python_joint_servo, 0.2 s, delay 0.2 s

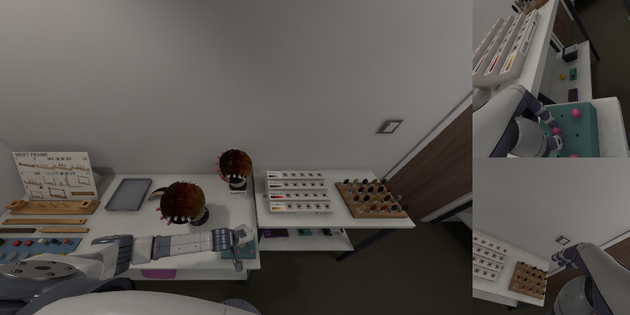R joints 150 71 -104 93 98 -98 22, 456 -427 774, 0 0 -100, 100 0 0, 96, tips 15 -12 123, 21 106 124, 4 106 125, -13 107 122, -28 104 102. L joints 19 31 -72 95 9 -37 29, 383 35 53, 4 0 -100, -69 72 -3, 3, tips 17 -33 125, 16 -58 126, 7 -44 65, -10 -42 58, -22 -41 53. Torso joints 891. Base. Head 13 44. Camera 130 19 856, 70 17 -70, 23 -97 0
right.servo_j([2.618, 1.238, -1.807, 1.622, 1.708, -1.708, 0.377])
right.gripper.move(0.096)
right.move_thumb(0.015, -0.012, 0.123)
right.move_index(0.021, 0.106, 0.124)
right.move_middle(0.004, 0.106, 0.125)
right.move_ring(-0.013, 0.107, 0.122)
right.move_little(-0.028, 0.104, 0.102)
left.servo_j([0.330, 0.548, -1.262, 1.654, 0.159, -0.644, 0.502])
left.gripper.move(0.003)
left.move_thumb(0.017, -0.033, 0.125)
left.move_index(0.016, -0.058, 0.126)
left.move_middle(0.007, -0.044, 0.065)
left.move_ring(-0.010, -0.042, 0.058)
left.move_little(-0.022, -0.041, 0.053)
torso.move(0.891)
base.move(0.000, 0.000, 0.000)
head.move(0.233, 0.769)

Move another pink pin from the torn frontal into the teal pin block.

left.gripper.move(0.014)
left.move_thumb(0.016, -0.027, 0.124)
left.move_index(0.015, -0.067, 0.125)
left.move_middle(0.007, -0.044, 0.069)
left.move_ring(-0.010, -0.040, 0.062)
left.move_little(-0.021, -0.040, 0.056)
